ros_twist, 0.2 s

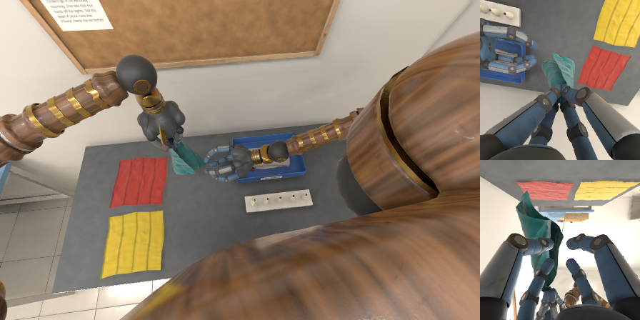R 451 -84 1078, 36 88 -31, -57 47 67, 40, tips 0 -30 179, 30 0 179, 0 30 178, -30 0 179. L 519 0 1245, 0 0 -100, -58 82 0, 2, tips 0 10 182, 9 0 183, 2 -11 184, -10 2 184. Base. Head -28 64. Camera 92 -31 1861, 38 -20 -90, -46 -89 0

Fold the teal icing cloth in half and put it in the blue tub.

right_twist: {linear: {x: 0.000, y: 0.000, z: 0.000}, angular: {x: 0.00, y: 0.00, z: 0.00}}
right_gripper: {position: 0.040}
right_thumb: {thumb_x: 0.000, thumb_y: 0.000, thumb_z: 0.000}
right_index: {index_x: 0.000, index_y: 0.000, index_z: 0.000}
right_middle: {middle_x: 0.000, middle_y: 0.000, middle_z: 0.000}
right_ring: {ring_x: 0.000, ring_y: 0.000, ring_z: 0.000}
left_twist: {linear: {x: 0.002, y: -0.022, z: -0.007}, angular: {x: 0.00, y: 0.00, z: 0.41}}
left_gripper: {position: 0.000}
left_thumb: {thumb_x: 0.000, thumb_y: 0.000, thumb_z: 0.000}
left_index: {index_x: 0.000, index_y: 0.000, index_z: 0.000}
left_middle: {middle_x: 0.000, middle_y: 0.000, middle_z: 0.000}
left_ring: {ring_x: 0.000, ring_y: 0.000, ring_z: 0.000}
cmd_vel: {linear: {x: 0.000, y: 0.000}, angular: {z: 0.00}}
head: {pan: 0.00, tilt: 0.00}
